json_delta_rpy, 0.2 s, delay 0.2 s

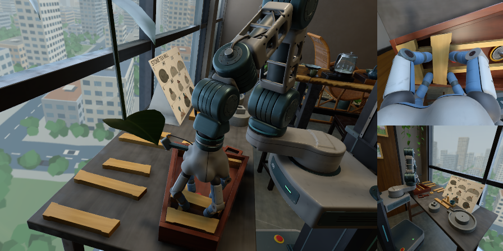R 439 155 62, 0 0 -100, -93 -38 0, 57, tips 0 -37 157, 40 0 157, 0 38 157, -39 0 157. Base. Camera 540 571 482, -11 -88 -46, -99 8 10

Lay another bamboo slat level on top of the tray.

{"arm": {"grip": 0.40, "thumb": {"thumb_x": 0.0, "thumb_y": -0.9, "thumb_z": 0.0}, "ring": {"ring_x": -2.0, "ring_y": 0.0, "ring_z": 0.0}}}
